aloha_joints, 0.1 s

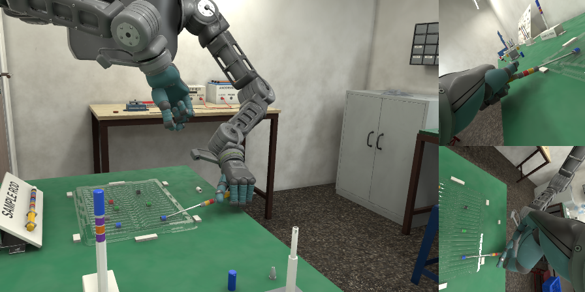R joints 93 23 -106 81 -56 58 73, 541 8 175, 37 18 -91, -78 59 -20, 12, tips 17 28 106, 17 66 107, 6 44 74, -10 40 66. L joints 24 33 -56 91 -17 -37 71, 594 123 -13, 40 -12 -91, -90 12 -41, 0, tips 64 -96 80, 23 -47 56, 5 -45 53, -12 -43 47. Torso joints 388. Base. Camera 1255 -224 328, -88 40 -23, 41 91 3
[0.413, 0.577, -0.976, 1.584, -0.302, -0.647, 1.243, 0.00, 0.064, -0.096, 0.080, 0.023, -0.047, 0.056, 0.005, -0.045, 0.053, -0.012, -0.043, 0.047, 1.615, 0.399, -1.855, 1.421, -0.976, 1.015, 1.281, 0.12, 0.017, 0.028, 0.106, 0.017, 0.066, 0.107, 0.006, 0.044, 0.074, -0.010, 0.040, 0.066, 0.388, 0.000, 0.000, 0.000]

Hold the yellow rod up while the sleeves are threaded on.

[0.419, 0.569, -0.986, 1.583, -0.314, -0.655, 1.256, 0.00, 0.064, -0.096, 0.080, 0.023, -0.049, 0.055, 0.005, -0.048, 0.052, -0.012, -0.045, 0.046, 1.615, 0.399, -1.855, 1.421, -0.976, 1.015, 1.281, 0.13, 0.017, 0.028, 0.106, 0.017, 0.066, 0.107, 0.006, 0.043, 0.074, -0.010, 0.040, 0.066, 0.388, 0.000, 0.000, 0.000]
